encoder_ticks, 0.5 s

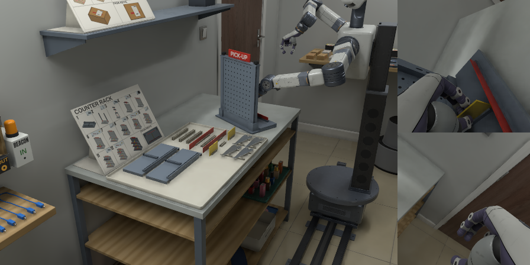R joints 122 14 -94 119 84 -90 108, 417 33 296, 0 0 -100, 100 -7 0, 32, tips 15 23 124, 23 71 125, 6 70 125, -10 40 66, -21 39 60. L joints -23 83 8 99 86 -32 -29, 505 511 59, 20 18 -96, -87 48 -9, 3, tips 14 -37 124, 24 -54 126, 6 -55 125, -10 -43 56, -22 -41 53. Torso joints 666. Base. Camera -138 2373 791, 41 -82 -40, -90 -44 -2
3437,2207,976,3401,3004,1024,3281,32,15,23,124,23,71,125,6,70,125,-10,40,66,-21,39,60,1782,2989,2142,3172,3031,1685,1720,3,14,-37,124,24,-54,126,6,-55,125,-10,-43,56,-22,-41,53,666,0,0,2048

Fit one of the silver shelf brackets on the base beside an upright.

3437,2207,976,3401,3004,1024,3281,32,15,24,124,24,70,125,6,70,125,-10,40,66,-21,39,60,1783,2988,2140,3171,3032,1686,1719,13,15,-33,124,24,-61,125,6,-61,125,-10,-40,62,-21,-39,57,666,0,0,2048
